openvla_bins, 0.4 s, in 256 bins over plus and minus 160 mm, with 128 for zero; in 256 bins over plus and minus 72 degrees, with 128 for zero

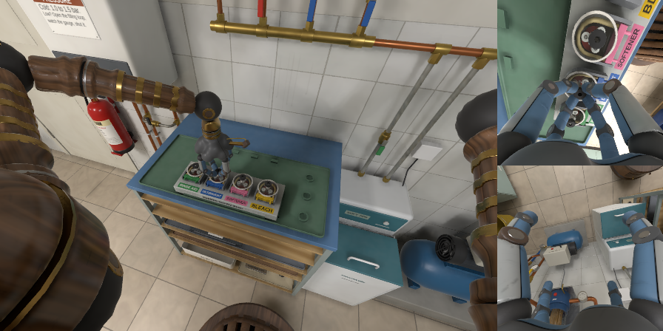R 821 182 438, 0 66 75, -25 -73 64, 195, tips 0 -110 179, 109 0 179, 0 109 179, -109 0 179. L -117 17 804, 0 66 75, 66 57 -50, 17, tips 0 18 178, 18 0 179, -1 -18 178, -18 1 179. Base. Camera 710, 0 -66 -75

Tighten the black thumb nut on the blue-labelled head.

128 128 128 128 128 128 255 128 128 128 128 128 128 128 128 128 128 128 128 128 128 128 128 177 184 3 128 128 128 128 128 128 128 128 128 128 128 128 128 128 128
